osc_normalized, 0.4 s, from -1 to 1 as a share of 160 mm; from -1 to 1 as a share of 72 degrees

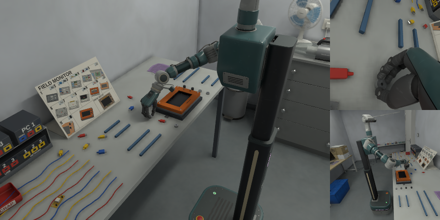R 508 22 817, 0 0 -100, 28 96 0, 13, tips 16 33 124, 24 61 125, 6 61 125, -10 43 56, -22 42 51. Base. Camera -233 1048 1715, 44 -70 -57, -85 -52 -2

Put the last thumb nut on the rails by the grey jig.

[0.001, -0.002, 0.001, 0.000, 0.000, 0.000, 0.64, -0.007, -0.092, 0.025, 0.010, 0.058, 0.014, 0.000, 0.051, 0.014, 0.000, 0.000, 0.000, 0.000, 0.000, 0.000, 0.000, 0.000, 0.000]
